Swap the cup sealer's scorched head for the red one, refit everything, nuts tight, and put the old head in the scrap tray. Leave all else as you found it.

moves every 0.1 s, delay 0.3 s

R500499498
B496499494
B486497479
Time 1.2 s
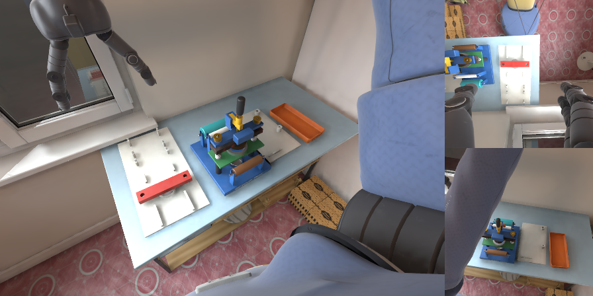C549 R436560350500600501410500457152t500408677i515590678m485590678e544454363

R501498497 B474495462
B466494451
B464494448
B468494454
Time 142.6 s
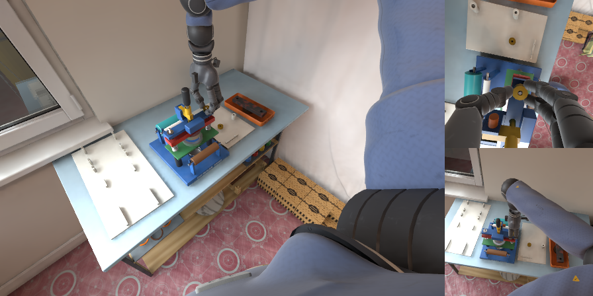C549 R485617407501600500577500436018t500479676i515518678m485520678e585498385

R500498498500516501500
R499498498500516500500m500474489e501502501
R499498498500512499500i500480491
R498497498501508500500
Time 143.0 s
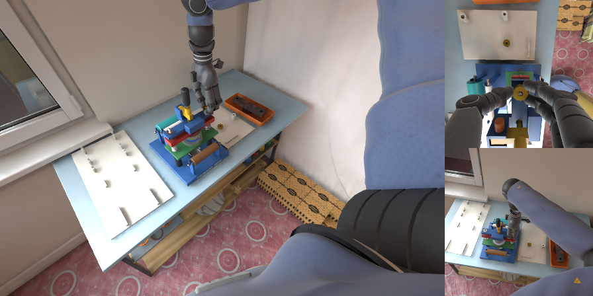C549 R485617407500600500563500422016t500480675i515516677m485520678e586500385

R499497498501507500500
R499498498500506500500
R498498498500506500500
R498497498500506500500
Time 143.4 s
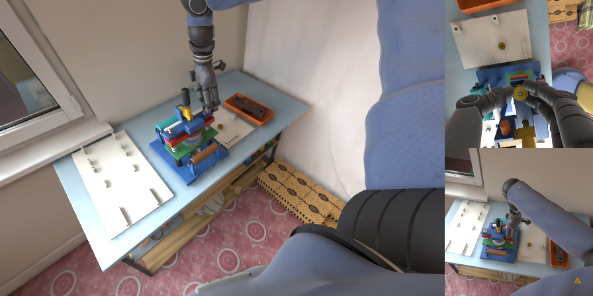C549 R485617407500600500550500414016t500480675i515516677m485520678e586500385

R499499499500498500500
hold
hold
hold
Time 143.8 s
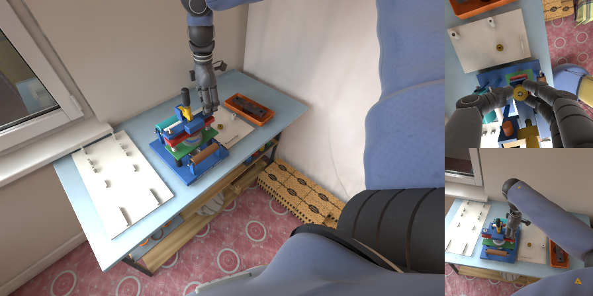C549 R485617407500600500544500410016t500480675i515516677m485520678e586500386

hold
Rt500519492i500487495m500482494
R499498498t500504499i500497499m500496499
Rt500499500i500501500m500501500
Rt500498500i500502500m500502500
Rt500497500i500503500m500503500
Rt500495500i500507500m500505500
Rt500491500i500512500m500509499
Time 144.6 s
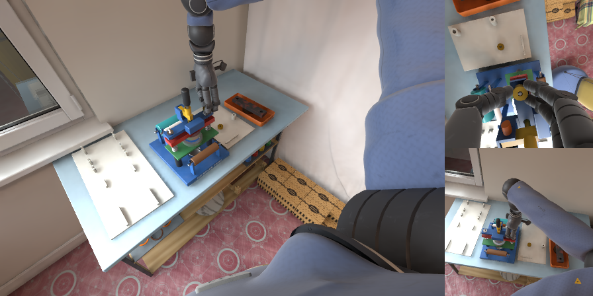C549 R485617407500600500547500412019t500478676i515518678m485522678e586501386

Rt500493500i500513500m500506499
R500499499i500507501m500503500
Ri500502500
Ri500499500
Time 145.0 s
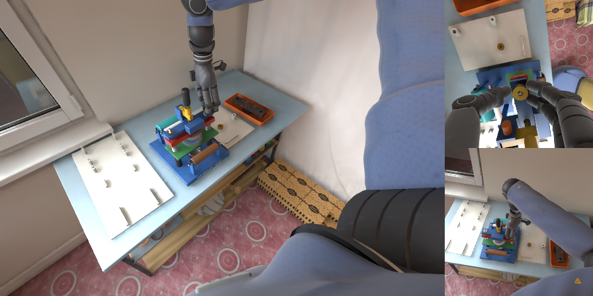C549 R485617407500600500547500412031t500473676i515525678m485527678e586500386

Rt500500501
R500496498
R500490498
R500483499500501500500
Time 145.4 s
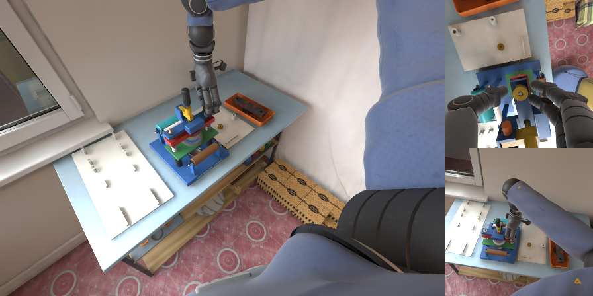C549 R485617407500600500547500412040t500468676i515531678m485531678e587501386

R501476502500502500500e503490495
R505474507500504500500e503479490
R513482518500508500500e505481490
R519496529500510500500e509496495
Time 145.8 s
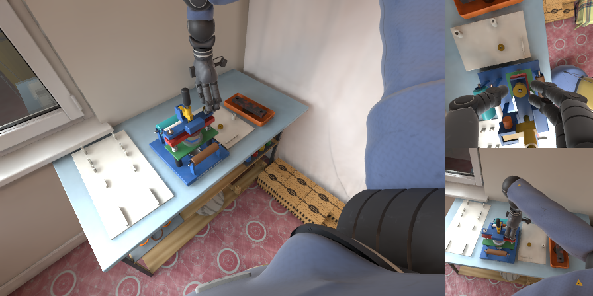C549 R485614407500600500547500412040t500468677i515531678m485530678e587499385

R522515534500511500500
R520530534501511500500e508529510
R514541529501510499500
R508547522501509500500
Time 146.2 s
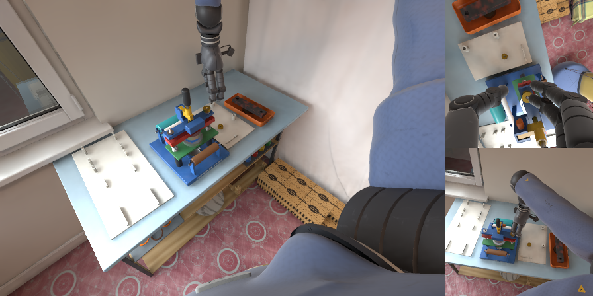C549 R491608417500600500536500407040t500469677i515531678m485530678e590493382

R504550516501508500500
R502551514501507500500
R500552513501507500500e490530512
R500552512501507500500e489529511
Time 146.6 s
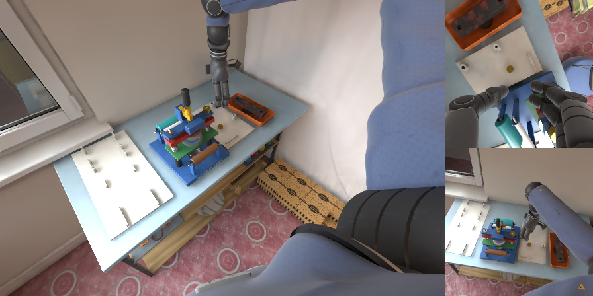C549 R497627429500600499521499402040t500468677i515531678m485530678e591505386

R499548511501506500500e490529510
R499542508501504501500e492526508
R499529505501502501500e494522506
R499516502e499520504
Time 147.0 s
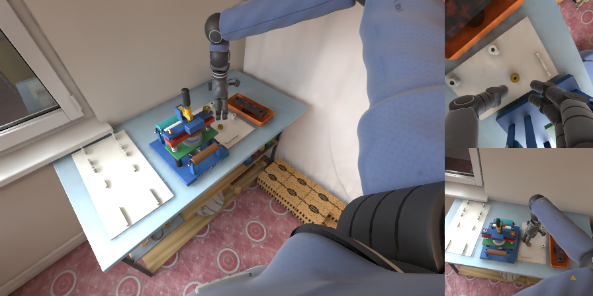C549 R498650435501600499511499401040t500469677i515531678m485530678e587517391

R499506500e502514502
R500501499501500500500
hold
hold
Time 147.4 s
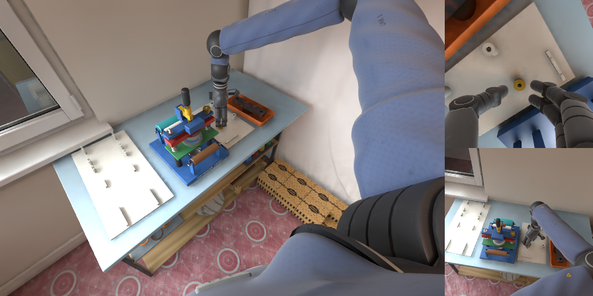C549 R498661438500600499508499400040t500469677i515531678m485530678e585526393

R499502499t500503500i500496500m500497500
R499507499t500508498i500495499m500494499
R499513499t500502500i500498500m500497500
R500516499t500508498i500495499m500494499
